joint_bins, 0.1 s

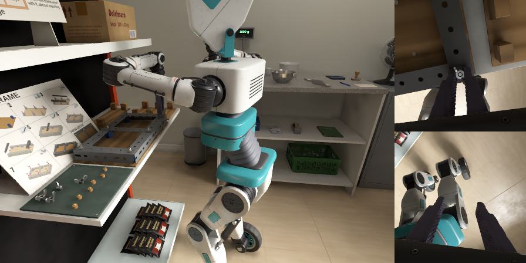R joints 99 81 -73 131 -53 110 -91, 231 -294 107, -26 14 -96, -49 -87 0, 56. L joints 104 21 -90 103 104 -92 100, 399 41 64, 0 0 -100, 31 -95 0, 14. Torso joints 317. Base. Camera -322 892 435, 47 -79 -40, -86 -51 -1

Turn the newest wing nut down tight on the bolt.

128 128 128 128 128 128 128 112 128 128 128 128 128 128 85 0 128 128 128 128
